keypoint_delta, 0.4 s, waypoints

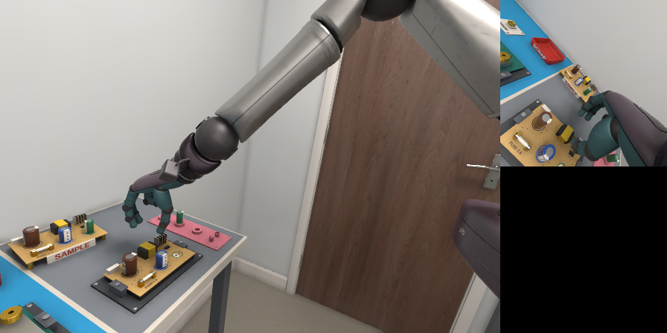R -178 269 461, -7 99 7, -97 -9 24, 40, tips 15 19 124, 24 74 125, 6 75 125, -10 41 64, -22 40 57. Camera 358, 3 26 97, 99 -12 0

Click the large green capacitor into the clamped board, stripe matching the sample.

R515500574488500521500500454t500500500i500500500m499501500r500499501l501500502
